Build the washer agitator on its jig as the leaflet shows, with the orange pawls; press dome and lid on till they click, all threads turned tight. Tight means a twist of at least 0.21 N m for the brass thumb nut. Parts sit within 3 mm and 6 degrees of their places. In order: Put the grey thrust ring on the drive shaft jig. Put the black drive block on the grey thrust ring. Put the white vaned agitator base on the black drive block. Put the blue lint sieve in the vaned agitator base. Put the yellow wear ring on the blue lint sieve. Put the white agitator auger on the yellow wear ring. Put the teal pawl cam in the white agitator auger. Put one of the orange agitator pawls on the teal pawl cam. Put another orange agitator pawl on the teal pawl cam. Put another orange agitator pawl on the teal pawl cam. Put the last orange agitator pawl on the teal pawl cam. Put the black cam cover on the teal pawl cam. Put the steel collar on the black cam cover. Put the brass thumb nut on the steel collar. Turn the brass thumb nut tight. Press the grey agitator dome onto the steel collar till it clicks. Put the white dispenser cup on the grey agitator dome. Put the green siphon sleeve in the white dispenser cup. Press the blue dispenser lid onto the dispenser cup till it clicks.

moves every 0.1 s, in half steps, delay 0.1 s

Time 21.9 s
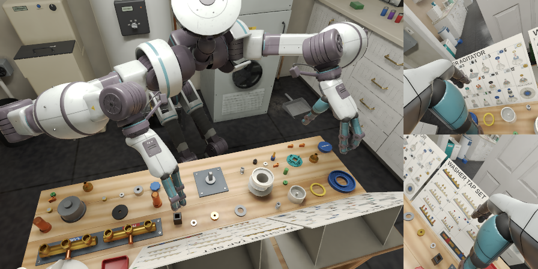C546 R473642340499600500556500417119t521486652i530630654m506630655e353627389 L593633378500600500444500583119t522514652i530370654m506370654e648614486

hold
R500498500 L500498500
R500490500e500490502 L500490500e499508494
R500480502e497478504 L500480500e498512488
R500472502e497466506 L500472502e493506489
R500464500e495454507 L500464502e493494491
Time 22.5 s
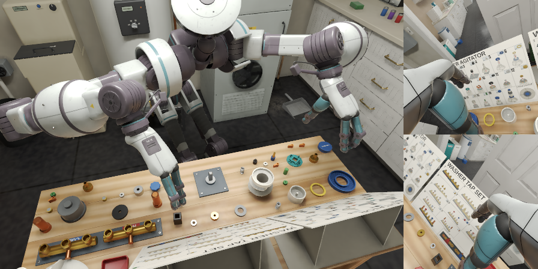C546 R473640340499600500556500417119t521486652i530630654m506630655e353624390 L593631378500600500444500583119t522514652i530370654m506370654e648615484

R500458500e495446507 L498458502e493486491
R500454500e497442508 L498454500e491484489
R500458500e495448507 L500458500e493482491
R500464500e495454507 L500466498e495482495
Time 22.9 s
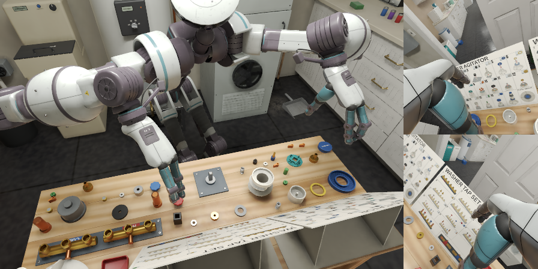C546 R473631340499600500556500417119t521486652i530630654m506630655e352613391 L593622379500600500444500583119t522514652i530370654m506370654e646612482

R500466500e495456507 L500466500e494480497
R500466500e495454507 L500466500e494476497
R500464500e495450507 L500462500498500498500e494474497
R500458500498500500500e495446509 L500458500e494474497
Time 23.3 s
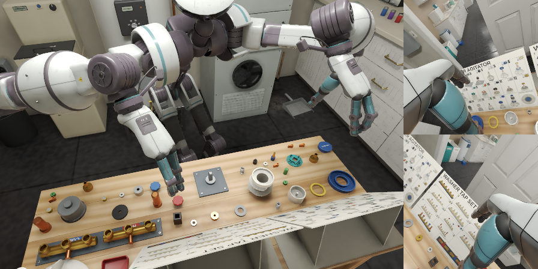C546 R473623340499600500556500417119t521486652i530630654m506630655e352602392 L593614379500600500444500583119t522514652i530370654m506370654e645608481

R500458500e497446510 L500458500e492474497
R500460500e497450508 L500462500e494472497
R500466500e497456506 L500466500e494472499
R500462500e497448508 L500462500e494470499
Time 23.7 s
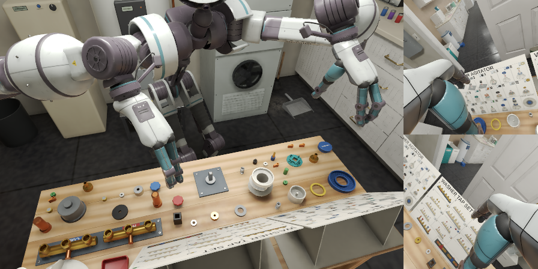C546 R473614340499600499556499417119t521486652i530630654m506630655e351588394 L593604379501600499444501583119t522514652i530370654m506370654e644601481

R500458500e497444510 L500458500e494468499
R500466500e497452508 L500466500e494472499
R500462500500500498500e497452508 L500462500e494470499
R500458500e497442510 L500458500e494466501
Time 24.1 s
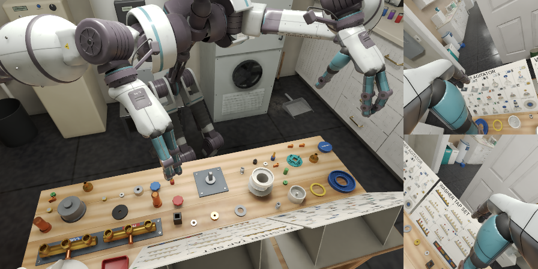C546 R473607340499600499556500417119t521486652i530630654m506630655e351579396 L593597379501600499444501583119t522514652i530370654m506370654e643596480

R500454502e496434512 L498454500e492462501
R500454502e496432512 L498452502e492460501
R500450500e496430512 L500450502e492460503
R500452500e498428514 L500452502e491460505
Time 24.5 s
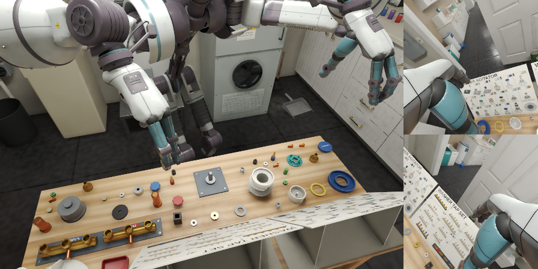C546 R473596340500600499556499417119t521486652i530630654m506630655e350561399 L593586379501600499444501583119t522514652i530370654m506370654e641586480

R500456500e496432514 L500456500498500500500e491460505
R498458500e496434514 L500458500e491464505
R498456500e496432516 L500456500e489462505
R500460502498500498500e498432516 L500460500e489462507
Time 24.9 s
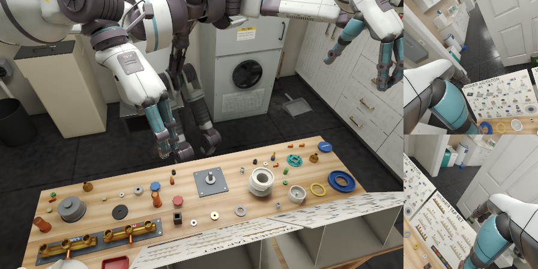C546 R472586340500600499556499417119t521486652i530630654m506630655e350546402 L593576379501600498444502583119t522514652i530370654m506370654e639577482

R500460502e498430516 L498460502e487462508
R500458502e500424516 L498458502e485460510
R500454500e502414518 L500454500e483456510
R500460500e504416517 L500462500e482462512
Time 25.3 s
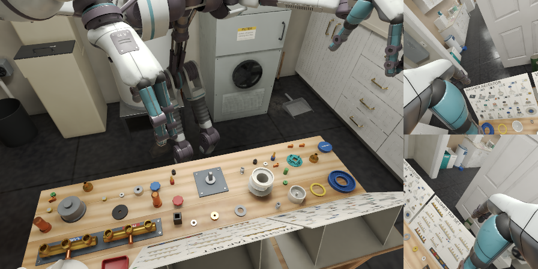C546 R472577340500600498556498417119t521486652i530630654m506630655e350529405 L593567379501600498444502583119t522514652i530370654m506370654e635569484

R500462500e506418517 L500464500e480466513
R500470500500500500500e508418517 L502470498e478468515
R500478498e510420515 L502480498500500500500e475472519
R500488498502500500500e511442510 L502494498502500500500e478488511
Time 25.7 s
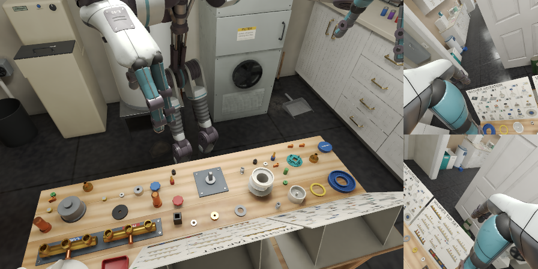C546 R472570340500600499556499417119t521486652i530630654m506630655e352511409 L593560379501600498444502583119t522514652i530370654m506370654e631562487

R503498496e510468503 L503502496e486506500
R503508496502500500500e506494497 L503514494502500502500e495520493
R501502496e500506498
R500492498498500500500e496504501
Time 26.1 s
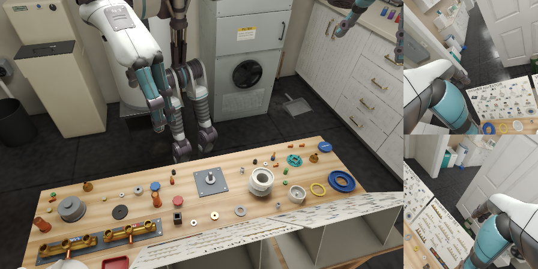C546 R473571340499600501556501417119t521486652i530630654m506630655e353507409 L593562378499600500444499583119t522514652i530370654m506370654e629564487

hold
hold
B499500497
B498499487
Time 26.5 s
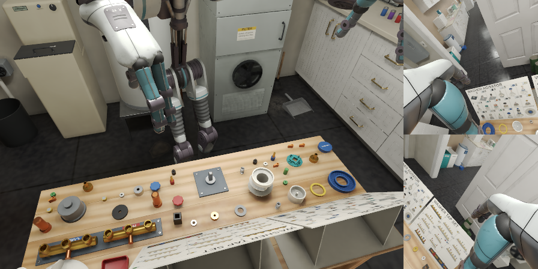C546 R472570340499600500556500417119t521486652i530630654m506630655e353507410 L593561378500600500444500583119t522514652i530370654m506370654e628563487

B496498471
B493498454
R492496501 L490494501500500498500 B491498441
B490497434
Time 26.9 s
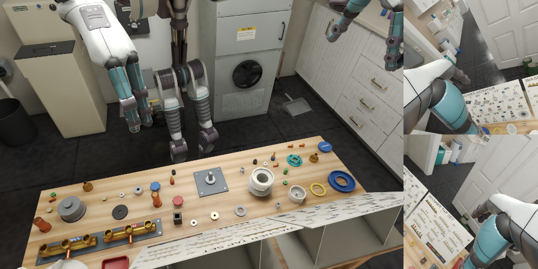C546 R454570342499600500547501412119t521486652i530630654m506630655e339507427 L578561368499600500452499588119t522514652i530370654m506370654e622563470

B490496432
B490497435
B492498443
B494498456
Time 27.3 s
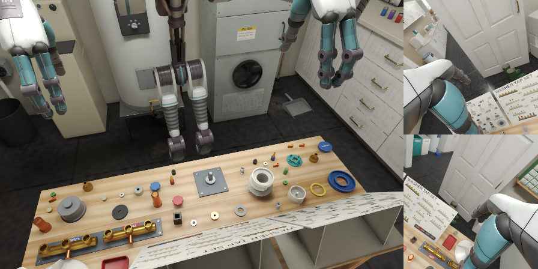C546 R420570352500600500531500405119t521486652i530630654m506630655e325507451 L547560356500600500468500595119t522514652i530370654m506370654e611563451

B496499472
hold
hold
hold
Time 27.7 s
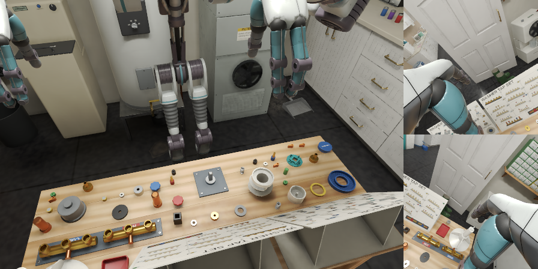C546 R404570359500600500522500403119t521486652i530630654m506630655e318507467 L530560352500600500477500597119t522514652i530370654m506370654e603563440

hold
hold
hold
hold
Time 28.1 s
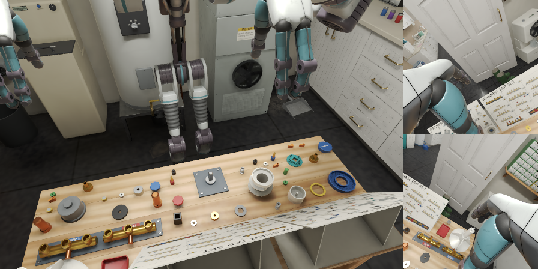C546 R406570358499600500523501403119t521486652i530630654m506630655e319507466 L532561351500600500477500597119t522514652i530370654m506370654e603563440

hold
hold
hold
E510505
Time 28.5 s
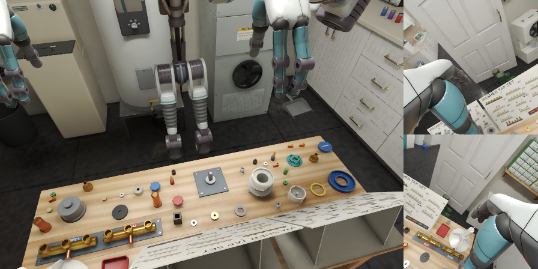C546 R405569359499600500523500403119t521486652i530630654m506630655e318507466 L531560352500600500477500597119t522514652i530370654m506370654e603563440

E535517
E566531
E589541
E591542
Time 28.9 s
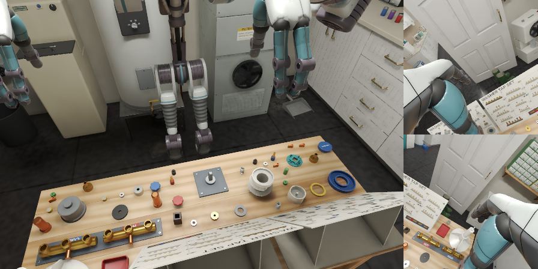C546 R405569359499600500523500403119t521486652i530630654m506630655e318507466 L532560352500600500477500597119t522514652i530370654m506370654e603563440

E571533
hold
hold
hold
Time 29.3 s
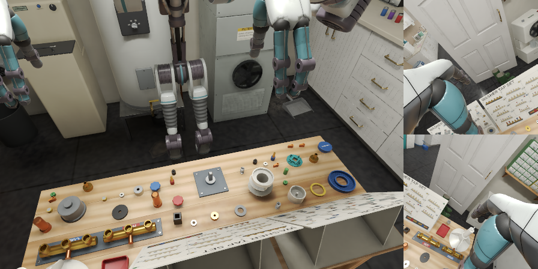C546 R405569359499600500523500403119t521486652i530630654m506630655e318507466 L532560351500600500477500597119t522514652i530370654m506370654e603563440

hold
hold
hold
hold
R511504505500496500500 L510502511500502500500
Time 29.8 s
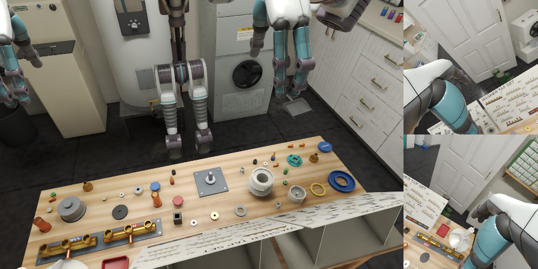C546 R405569359499600500523500403119t521486652i530630654m506630655e318507466 L532560352500600500477500597119t522514652i530370654m506370654e603563440

R524510512500490500500 L521506524500506500500
R538532521500480500500 L536524539500512500500
R549556528500472500500 L547544552500516500500
R547570528500466500500 L555560561500522500500
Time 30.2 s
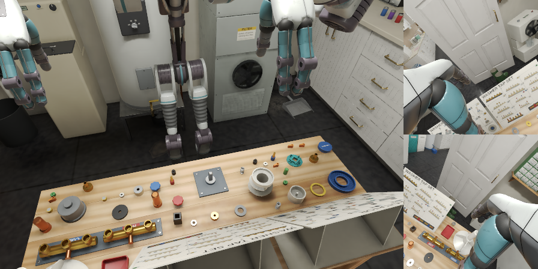C546 R412576363499600500536501407119t521486652i530630654m506630655e318509464 L538565359500600500485500599119t522514652i530370654m506370654e612568449

R541570524500464498500 L557564561501526502500
R534570520500462498500 L557568561501530502500
R530568520500462498500 L555570562502532500500e564534610
R524568518500462498500 L557570563502534500500
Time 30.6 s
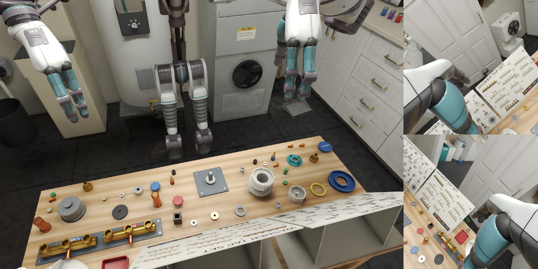C546 R420590367499600500557501418119t521486652i530630654m506630655e318514461 L549578371500600499503501600119t522514652i530370654m506370654e622576464

R521568517500462498500 L557570563501536502500
R517572514500462498500 L557572561501536502500
R511574513500462500500 L558572559501536502500
R502580511500462500500 L558572559500536502500
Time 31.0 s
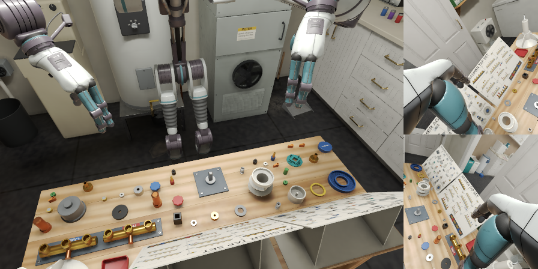C546 R424607371499600500580500441119t521486652i530630654m506630655e318522454 L562595386500600500532500595119t522514652i530370654m506370654e636581495

R490584508500462498500 L558574559500536500500
R471578501500466498500 L557572561502534500500
R458568496500470500500 L556572559501532502500
R456548494500480500500 L558572557501530502500
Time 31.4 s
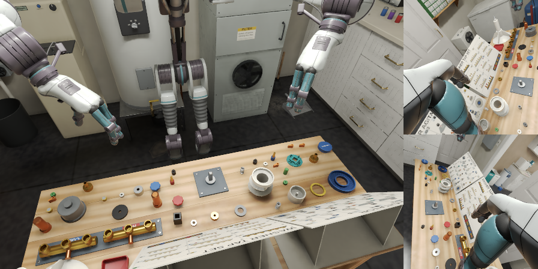C546 R419623371500600500593500463119t521486652i530630654m506630655e316533452 L574610398500600499555500583119t522514652i530370654m506370654e641579517

R467528492500490500500 L561570556502526500500
R482512496 L557564553502522500500
L551558545502518500500
L542542531502510500500
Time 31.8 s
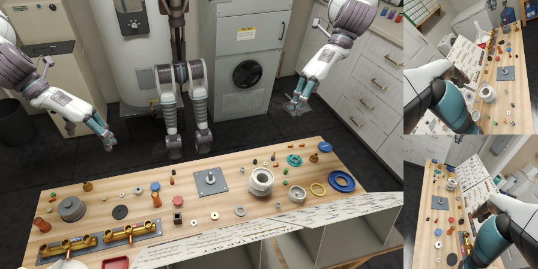C546 R415627371501600500595499467119t521486652i530630654m506630655e315537453 L585622408500600500568500574119t522514652i530370654m506370654e642574530

L529526517502506500500
R500500498500498500500 L513512505
L504504501500500500500
hold
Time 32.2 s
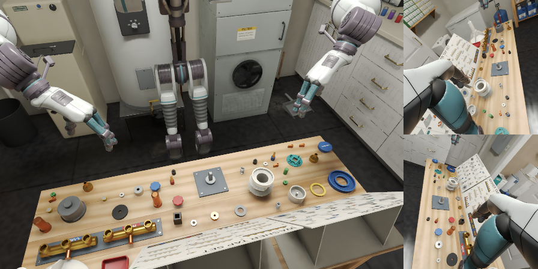C546 R415627371500600500595500468119t521486652i530630654m506630655e315537453 L590627412500600500571500571119t522514652i530370654m506370654e643571535

hold
hold
Li499500500m500508500
Li496500500m500539493
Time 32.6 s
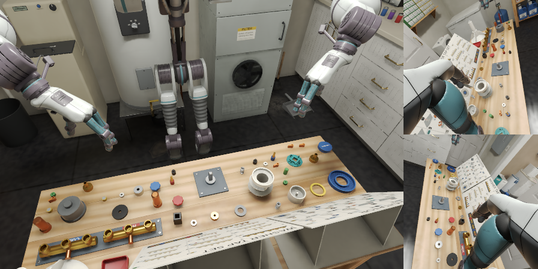C546 R415627371500600500595500468119t521486652i530630654m506630655e315537453 L590627412500600500570500571119t522514652i530370654m506371654e643571535

Li493500499m501567467
Li493500499m502563446
Lm502535452
Lm501511473
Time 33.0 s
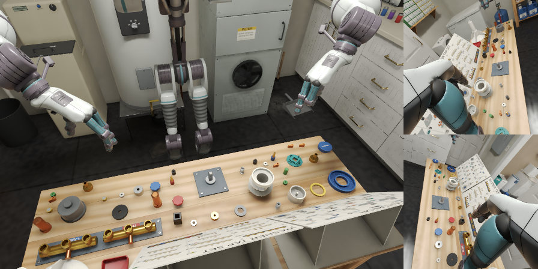C546 R415627371500600500595500468119t521486652i530630654m506630655e315537453 L590627412500600500570500571088t522514652i523371653m507441613e643571535

Lm501504490
Lm501501494
hold
hold
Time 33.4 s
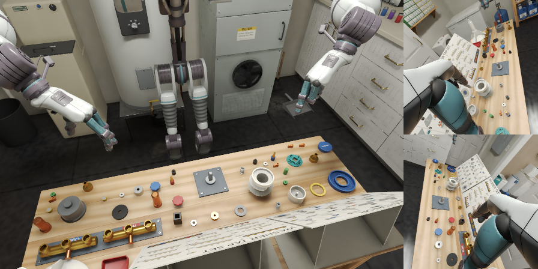C546 R415627371500600500595500468119t521486652i530630654m506630655e315537453 L590627412500600500570500571086t522514652i522371653m509446594e643571535

Lm500500499
Li500503501
L494500492t500496501i500511502
L484500480500502500500t500493502i500514502
L470512464501504502500t500490501i500514501e495536452
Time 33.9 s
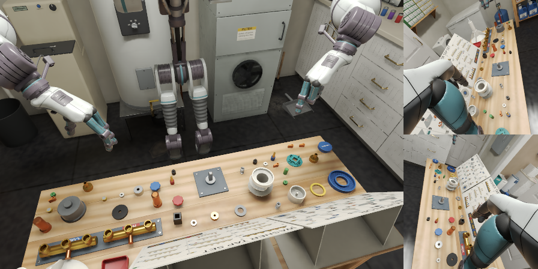C546 R415627371500600500595500468119t521486652i530630654m506630655e315537453 L588627410500600500571500571077t522511653i522381655m509446593e642573533

L455530448503506503500t500489500i500511500e490554430
L445546436505506503500t500489500i500511500
L441554430505506505500t500490500i500511495
L439558430505508505500t500490500i501511489
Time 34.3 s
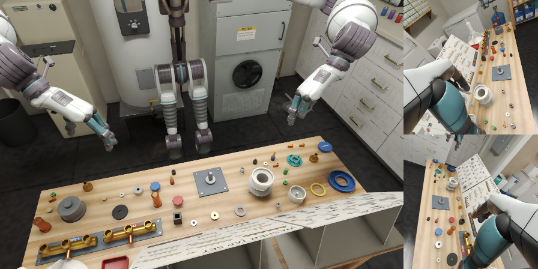C546 R415627371500600500595500468119t521486652i530630654m506630655e315536453 L579634399497600503573500568059t522499653i522393655m509446593e640583521

L439560430505510505500t500490499i502510485
L439562430505510505500t500490493i502508485
L440562432505510503500t501489487i501503492
L440564432507512504500t502489482i501502496
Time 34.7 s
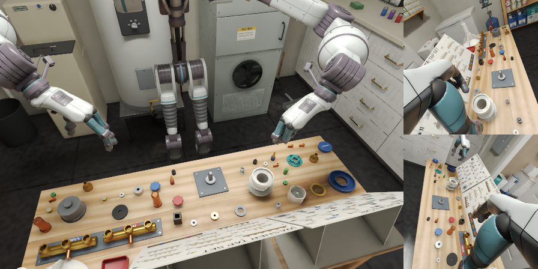C546 R415627371500600500595500468119t521486652i530630654m506630655e315536453 L566647384493599508578500562038t522485650i524407637m509446593e632598501

L442564433507512506500t501495490e447544411
L442564433505510505500t501496492e442538414
L442566433505510503500t500500501i500502499e437538417
L442566433505510503500t500494500i501507498m500500497e431536418
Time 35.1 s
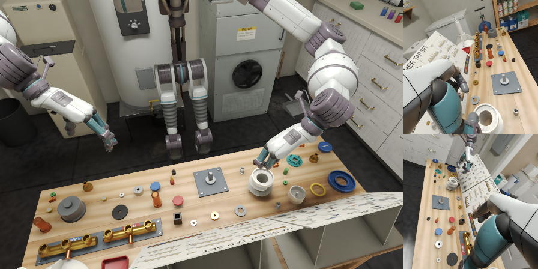C546 R415627370500600500595500468119t521486652i530630654m506630655e315537453 L553661370490598515583500555029t524477635i525408635m509446593e620609482

L444570435505510503500t500499498i499500500m499500500e426534421
L444570435505508503500t500497498i500502500m500500499e424528424
L445570436503506503500t500502497i499496501m500500502
L453572446504506501500t500501499m500500501
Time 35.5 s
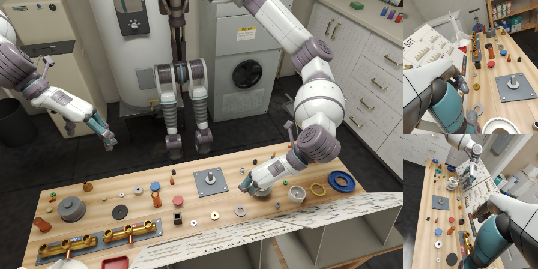C546 R415627371500600500595500468119t521486652i530630654m506630655e315536453 L540678355487597521587500549025t524474634i525411635m508446592e600617460

L464570461502504500500
L479558476500502500500i500499500
L492546492
L500526498
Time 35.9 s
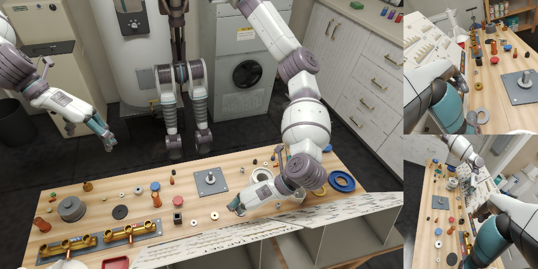C546 R415627370500600500595500468119t521486652i530630654m506630655e315537453 L534691349487596524588500547028t524475633i525408635m508446593e588621452

hold
L502502500
hold
hold
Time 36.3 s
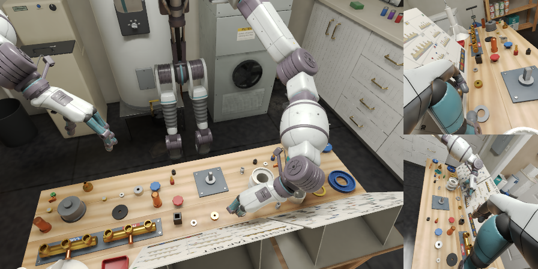C546 R415627371500600500595500468119t521486652i530630654m506630655e315537453 L534692349488596523588500547028t524475633i525408635m508446593e588621453

hold
L500500500
L500504500
L500508502
L499510504
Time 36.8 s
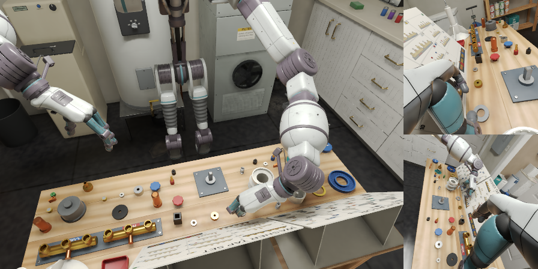C546 R415627371500600500595500468119t521486652i530630654m506630655e315537453 L534693349488597523588500547028t524475633i525408635m508446593e588622453

L497510503
L500510502
L500512502
L500512502
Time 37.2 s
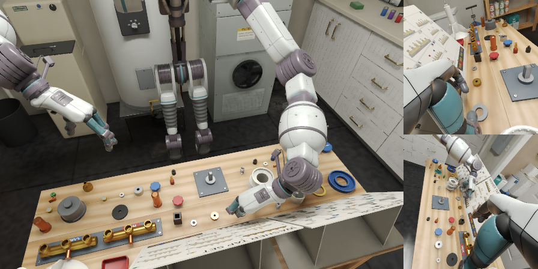C546 R415627371500600500595500468119t521486652i530630654m506630655e315537453 L534695350488597523588500547028t524475633i525408635m508446593e588623453

L497510503
L497510503
L499512504
L500512502
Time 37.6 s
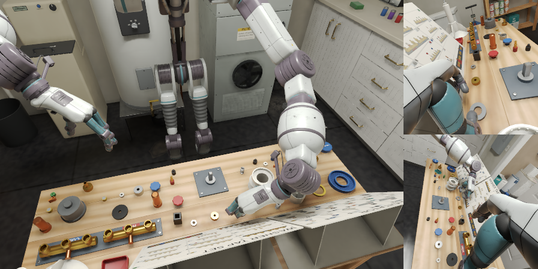C546 R415627371500600500595500468119t521486652i530630654m506630655e315537453 L534697350488597523588500547028t524475633i525408635m508446593e587624454

L500510502
L500510502
L499512504
L499510504
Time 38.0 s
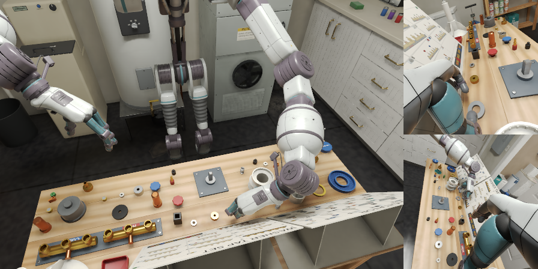C546 R415627371500600500595500468119t521486652i530630654m506630655e315537453 L534700351488597523588500547028t524475633i525408635m508446593e586625454

L500510502
L500510502
L500510502
L500510502
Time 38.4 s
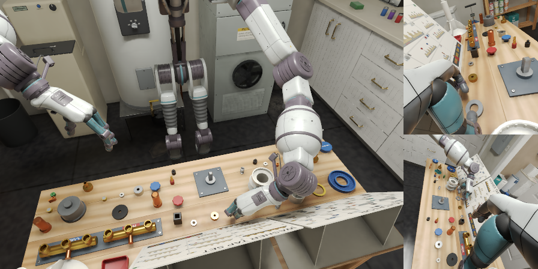C546 R415627371500600500595500468119t521486652i530630654m506630655e315537453 L533702352488597523588500547028t524475633i525408635m508446593e586626454

L500510502
L499512504
L500512502e502498500
L500512500
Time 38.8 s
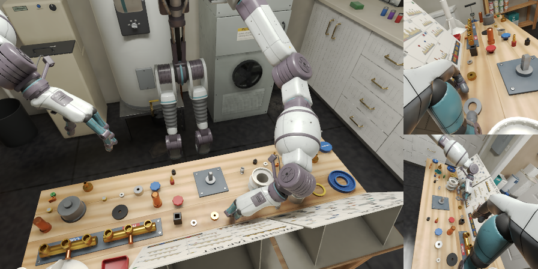C546 R415627371500600500595500468119t521486652i530630654m506630655e315537453 L533705352488597523588500547028t524475633i525408635m508446593e585626454

L500510500
L498510500
L500512500
L500512500
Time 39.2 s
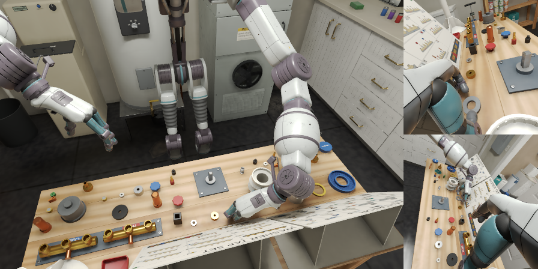C546 R415627371500600500595500468119t521486652i530630654m506630655e315537453 L533707352488597523588500547028t524475633i525408635m508446593e584627454

L500512500
L500510500
L500510500
L498512500
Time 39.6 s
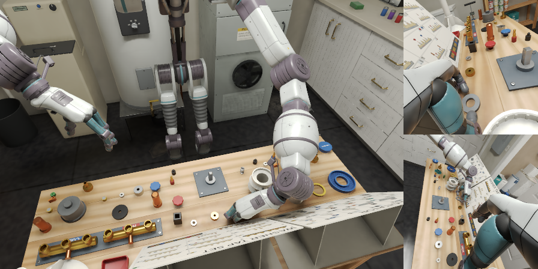C546 R415627371500600500595500468119t521486652i530630654m506630655e315537453 L533709352488597523588500547028t524475633i525408635m508446593e583627454

L498512500
L500512502
L500500502
hold
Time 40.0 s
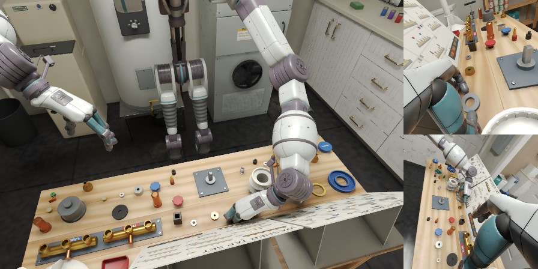C546 R415627371500600500595500468119t521486652i530630654m506630655e315537453 L533710352488597523588500547027t524475633i525409635m508446593e582628453

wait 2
Lt500501500
hold
L500498500
L500496500
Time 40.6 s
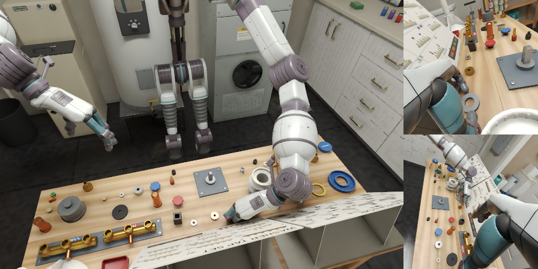C546 R415627371500600500595500468119t521486652i530630654m506630655e315537453 L533710352488597523588500547028t524476633i525408635m508446593e583628454

Lt500496500i500503500
Li500505500
Lt500495500
L500500500t500496500i501505500
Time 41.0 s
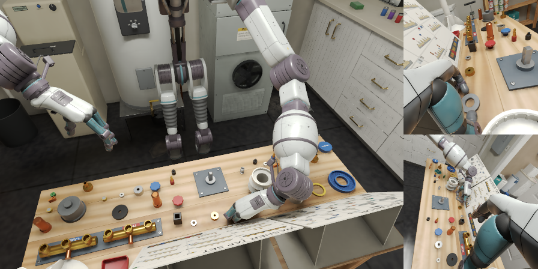C546 R415627371500600500595500468119t521486652i530630654m506630655e315537453 L533709352488597523588500547025t524473633i525411635m508446593e583628454

Li501505500
Lt500501500i500501500m500500499
Lt500499499i500502499m500500497
Lm500500496
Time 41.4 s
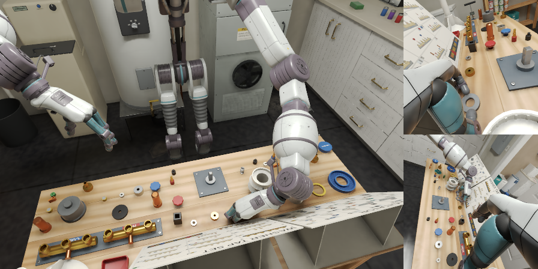C546 R415627371500600500595500468119t521486652i530630654m506630655e315537453 L533709352488597523588500547022t524472634i525414635m508446593e583628454

Lt500496499i500504499m500500496
Lm500500496
hold
Lm500500498
